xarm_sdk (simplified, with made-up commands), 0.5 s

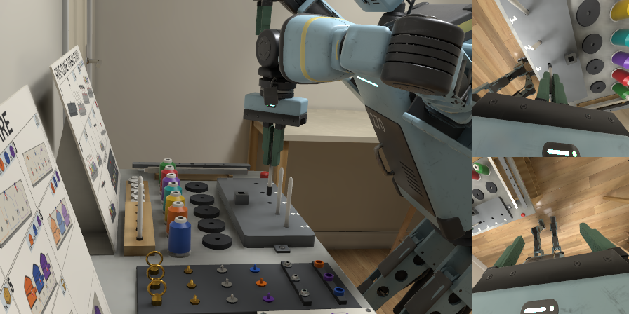R 406 -148 336, 0 0 -100, 0 -100 0, 110. L 416 251 112, -1 0 -100, 88 -48 -1, 6. Base. Camera 573 1288 383, -8 -96 -25, -100 7 7
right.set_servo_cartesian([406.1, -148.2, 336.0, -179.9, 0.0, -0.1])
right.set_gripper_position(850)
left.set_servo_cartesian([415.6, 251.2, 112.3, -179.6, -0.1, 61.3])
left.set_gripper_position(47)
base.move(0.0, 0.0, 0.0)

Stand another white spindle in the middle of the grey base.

right.set_servo_cartesian([406.0, -148.1, 336.0, -179.9, 0.0, -0.1])
left.set_servo_cartesian([412.5, 250.1, 109.5, -179.6, 0.0, 61.4])
left.set_gripper_position(1)
base.move(0.0, -0.2, 0.0)
